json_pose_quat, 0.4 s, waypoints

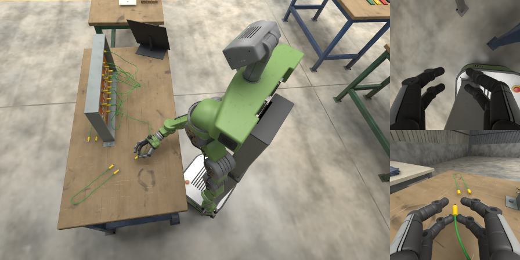R 390 334 912, 20 93 -31, 98 -21 1, 22, tips 18 -19 147, 18 19 147, -18 9 144, -18 -9 144. L -149 276 569, -27 11 -96, 96 0 -27, 40, tips 18 28 147, 18 -28 147, -18 -28 147, -18 28 147. Base. Camera -100 591 2112, 24 -44 -87, -80 -59 8
{"right": {"position": [0.390, 0.334, 0.912], "rotation": [0.367, -0.628, -0.511, -0.459], "gripper": 0.022, "thumb": [0.018, -0.019, 0.147], "index": [0.018, 0.019, 0.147], "middle": [-0.018, 0.009, 0.144], "ring": [-0.018, -0.009, 0.144]}, "left": {"position": [-0.149, 0.276, 0.569], "rotation": [0.134, -0.703, -0.696, 0.057], "gripper": 0.040, "thumb": [0.018, 0.028, 0.147], "index": [0.018, -0.028, 0.147], "middle": [-0.018, -0.028, 0.147], "ring": [-0.018, 0.028, 0.147]}, "base": [0.000, 0.000, 0.000]}

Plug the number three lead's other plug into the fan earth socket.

{"right": {"position": [0.395, 0.331, 0.911], "rotation": [0.368, -0.628, -0.509, -0.458], "middle": [-0.018, 0.002, 0.141], "ring": [-0.018, -0.002, 0.141]}, "left": {"position": [-0.146, 0.275, 0.571], "rotation": [0.137, -0.703, -0.696, 0.058], "index": [0.018, -0.028, 0.146], "middle": [-0.018, -0.028, 0.146], "ring": [-0.018, 0.028, 0.146]}, "base": [0.001, 0.000, 0.000]}
